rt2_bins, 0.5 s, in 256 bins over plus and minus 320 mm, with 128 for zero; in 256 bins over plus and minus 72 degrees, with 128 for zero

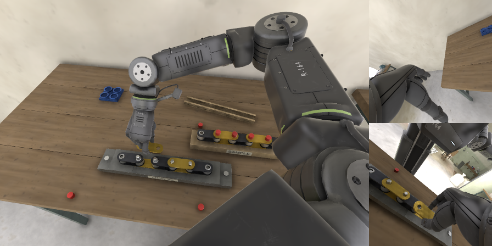R 392 -101 88, 0 -1 -100, -71 71 -1, 13, tips 13 22 105, 12 58 105, 6 38 53, -9 35 47, -18 35 43. L 476 401 302, 0 0 -100, -100 0 0, 81, tips 13 10 103, 18 -89 104, 3 -90 105, -11 -90 102, -24 -88 86. Base. Head -33 51. Camera 117 -40 521, 52 -34 -78, -54 -84 0

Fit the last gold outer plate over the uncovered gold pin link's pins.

0 125 134 124 128 128 131 255 128 128 128 128 128 128 128 128 128 128 128 128 128 128 128 128 128 128 128 128 128 0 128 128 128 128 128 128 128 128 128 128 128 128 128 128 128 128 128 128 128 128
